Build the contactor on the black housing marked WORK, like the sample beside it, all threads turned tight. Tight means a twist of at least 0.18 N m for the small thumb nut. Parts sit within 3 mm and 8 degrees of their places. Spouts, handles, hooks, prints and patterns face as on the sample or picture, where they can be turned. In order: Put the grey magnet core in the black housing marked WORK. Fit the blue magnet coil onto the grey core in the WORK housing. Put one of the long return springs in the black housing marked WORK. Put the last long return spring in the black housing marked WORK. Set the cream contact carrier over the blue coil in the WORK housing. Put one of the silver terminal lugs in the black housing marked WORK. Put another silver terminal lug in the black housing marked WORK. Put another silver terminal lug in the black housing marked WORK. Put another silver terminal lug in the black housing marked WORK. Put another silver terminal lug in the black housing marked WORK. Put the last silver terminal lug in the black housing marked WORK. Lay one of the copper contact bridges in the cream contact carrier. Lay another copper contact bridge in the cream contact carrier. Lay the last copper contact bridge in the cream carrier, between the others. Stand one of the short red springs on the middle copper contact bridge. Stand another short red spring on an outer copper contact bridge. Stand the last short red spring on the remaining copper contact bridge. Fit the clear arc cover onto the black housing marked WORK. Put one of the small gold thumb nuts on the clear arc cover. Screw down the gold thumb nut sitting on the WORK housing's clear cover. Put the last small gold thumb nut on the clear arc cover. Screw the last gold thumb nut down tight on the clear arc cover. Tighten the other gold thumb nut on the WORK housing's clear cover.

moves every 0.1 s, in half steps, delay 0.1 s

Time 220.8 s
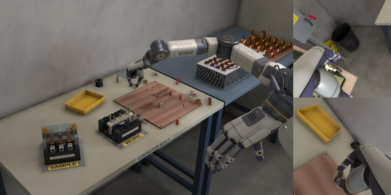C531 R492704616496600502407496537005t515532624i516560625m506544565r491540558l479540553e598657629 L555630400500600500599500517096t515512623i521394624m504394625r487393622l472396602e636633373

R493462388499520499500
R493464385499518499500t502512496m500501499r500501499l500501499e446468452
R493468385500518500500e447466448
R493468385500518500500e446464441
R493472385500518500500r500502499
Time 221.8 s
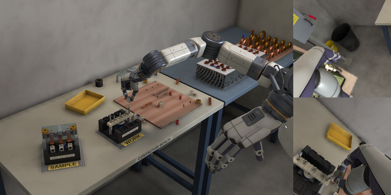C531 R489690561497600503424496565005t515532624i516560625m506545563r490543556l478542551e574645601 L555630400500600500599500517096t515512623i521394624m504394625r487393622l472396602e636633373

R496540418500514500500
R498568452
R498582480
R500574500
R501554501
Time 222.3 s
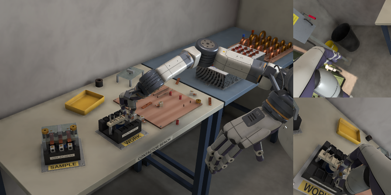C531 R488702547497600503429496570005t515532624i516560625m506545563r490543556l478542551e566648588 L555630400500600500599500517096t515512623i521394624m504394625r487393622l472396602e636633373

R501528501
hold
R500500500
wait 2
R500502500500502500500
R501506499497504500500
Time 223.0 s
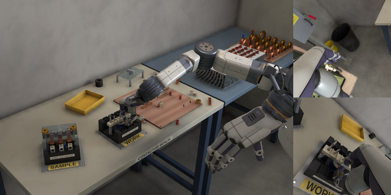C531 R488708548497600503429496570005t515532624i516560625m506545563r490543556l478542551e566652588 L555630400500600500599500517096t515512623i521394624m504394625r487393622l472396602e636633373

R503510500497504500500
R503512500
R501512501
R500508500
hold
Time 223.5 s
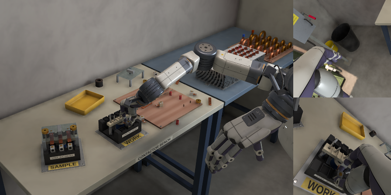C531 R489710548497600502430497572005t515532624i516560625m506545563r490543556l478542551e566653588 L555630400500600500599500517096t515512623i521394624m504394625r487393622l472396602e636633373

hold
Rt501508498i501492498
Rt500502500i500498500
Rt500498500i500501500
Rt500496500i500503500
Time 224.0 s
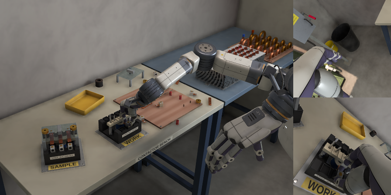C531 R489710548497600502430497572006t515532624i516561625m506545563r490543556l478542551e566653588 L555630400500600500599500517096t515512623i521394624m504394625r487393622l472396602e636633373

Ri500503500
hold
Ri500502500m500499503r500499502l500499501
hold
R500494500m500500502l500500501e500490497
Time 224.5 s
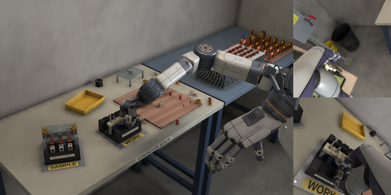C531 R489710548497600502430497572012t515528624i516564625m506545564r490543556l478541551e566653588 L555630400500600500599500517096t515512623i521394624m504394625r487393622l472396602e636633373

R500476500m500500501r500500501l500500502
R501452501500502500500t500497500i499503500m500500502r500500502l500500502
R505424509501504499500r500500504l500500503
R515416527500506497500m500498505l501498505
R533438557503512494500r500500504l501499504e526466539
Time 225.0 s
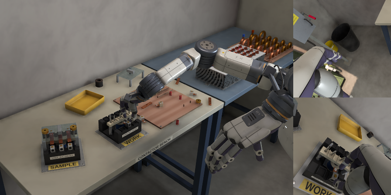C531 R489704548497600502431497572014t515527624i516567625m506544567r490542559l478541554e566649588 L555630400500600500599500517096t515512623i521394624m504394625r487393622l472396602e636633373

R550470585503516492500m500499504r500500502l501499503
R560498600504518490500r500500502
R561512605504518490500m500500502r500500502l500500501
R561522605506518492500m500500502l500500501
R560526600506518492500m500501502r500499501
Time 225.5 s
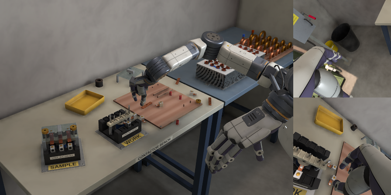C531 R499694564503600504439498579015t515525624i515569625m507543572r490542564l479539559e574646602 L555630400500600500599500517096t515512623i521394624m504394625r487393622l472396602e636633373

R560530598506518492500e544514560
R559534596507518490500r500499501e545514556
R557540595507518490500e548516553
R557548595509518492500
R552554589507518493500
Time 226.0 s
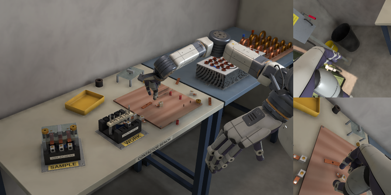C531 R515702591512599509453498588016t515525624i515569625m507543574r490540566l479539559e586649617 L555630400500600500599500517096t515512623i521394624m504394625r487393622l472396602e636633372

R545556576507516493500
R530552552506514494500
R516540526
R504520507501504499500
R501508501
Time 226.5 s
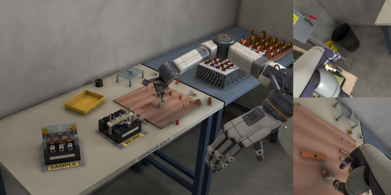C531 R524714606517598512463495593016t515525624i515568625m507544574r490540566l479539559e593655625 L555630400500600500599500517096t515512623i521394624m504394625r487393622l472396602e636633373

hold
hold
R499514499t500501501i500497500
R499530499500498500500t500504501i500496500
R499536501t500501500i500498500
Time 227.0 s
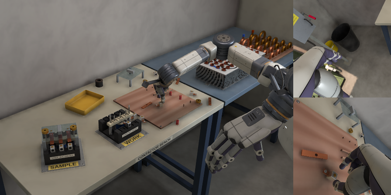C531 R525717607518598512464495593015t515526624i515567626m507544574r490540566l479539559e593656625 L555630400500600500599500517096t515512623i521394624m504394625r487393622l472396602e636633373

R499532501t501507498i501493498m500500499r500500499l500500499
R499518501t500506500i500495500m499500500r499500500l501500500
R500508500t500504500
Ri500498501m500500501r500500501l500500501
Ri500499500
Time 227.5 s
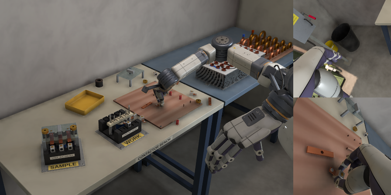C531 R524722607518598512463495593005t515532624i516561626m506543574r490540566l479539560e592658624 L555630400500600500599500517096t515512623i521394624m504394625r487393622l472396602e636633373

Rt500506498i501494498m500500499r500500499l500500499
Rt501511497i502489496m500500497r500500497l501500497
Rt501514496i502487495
R499498499m500500497r500500497l501500497
R497484497500496500500m500500497r500500497e503486500
R490468493497488500500m500500497l500500498
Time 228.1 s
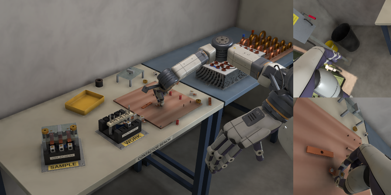C531 R524722607518598512463495593003t515533624i516559625m506544571r490540563l479539557e592658624 L555630400500600500599500517096t515512623i521394624m504394625r487393622l472396602e636633373

R474452478496472501500m500500497r500500497l500500498
R457446464493454501500
R442442451491442503500m500500497r500501497l500501498
R435444446491438503500
R431446445491436505500m500500497r500501498l500501498
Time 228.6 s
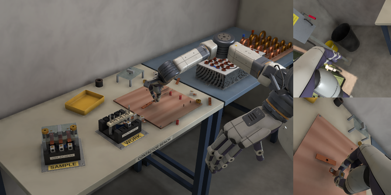C531 R519713602514598512444498583003t515533624i516559625m506544568r490540560l479539554e592654624 L555630400500600500599500517096t515512623i521394624m504394625r487393622l472396602e636633373

R429450443494436506500e489482488
R429454443494436506500m500501498r500501498l500501498e485480484
R428456442496436504500
R426462440497436506500
R426466440498436504500m500500499r499502499
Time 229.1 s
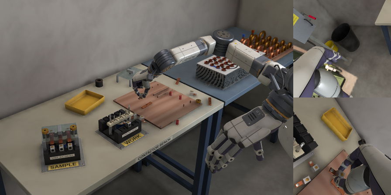C531 R500700587504599512408499539004t515533624i516559625m506545564r490542556l478541551e589650620 L555630400500600500599500517096t515512623i521394624m504394625r487393622l472396602e636633373

R425470439500434506500
R422474439501436504500
R421484437501436504500
R422496436501436504500
R425518439504436504500e451518437
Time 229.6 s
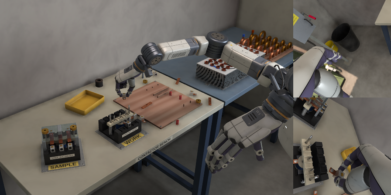C531 R481692572494599512401496486004t515533624i516559625m507545563r490543556l478542551e580650611 L555630400500600500599500517096t515512623i521394624m504394625r487393622l472396602e636633373

R429538443506436506500
R444560456508438506500
R464574471507442504500
R481568485506454503500
R493550496504468504500t502514495
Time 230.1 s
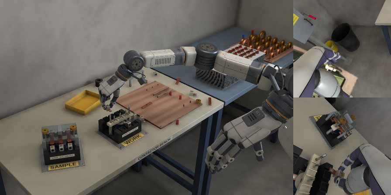C531 R466702560485598512421495439004t515533624i516559625m507545563r490543556l478542551e569658596 L555630400500600500599500517096t515512623i521394624m504394625r487393622l472396602e636633373

R499526499503484503500
hold
hold
hold
hold
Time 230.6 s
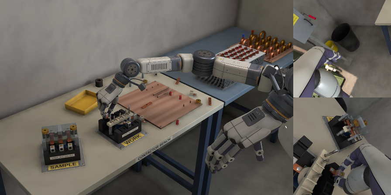C531 R465709560482598511430495428003t515534624i516560625m507545563r490543556l478542551e567663594 L555630400500600500599500517096t515512623i521394624m504394625r487393622l472396602e636633373

R503502500
R503506500501502499500
R503510500
R503512500
R501512499
hold
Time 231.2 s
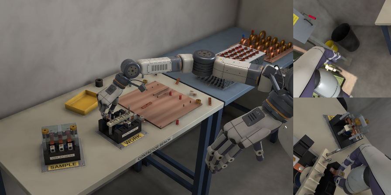C531 R465710560483598512430496429003t515534624i516560625m507545563r490543556l478542551e567663594 L555630400500600500599500517096t515512623i521394624m504394625r487393622l472396602e636633373

Rt502512496i502487496
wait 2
Rt501508498i501492498
Rt500502499i500498499
Rt500499500i500502500
Rt500497500i500504500
Rt500497500
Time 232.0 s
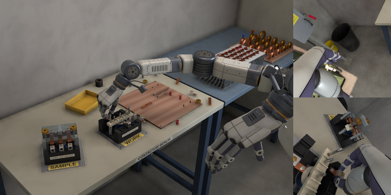C531 R466711560483598512430496429005t515533624i516561625m507545563r490543556l478542551e567664595 L555630400500600500599500517096t515512623i521394624m504394625r487393622l472396602e636633373

hold
Rt500498500m500499504r500498504l500499503
Rt500498500i500501500
R501494501499502499500r500499503
R501476501m500500502r500500502l500500502
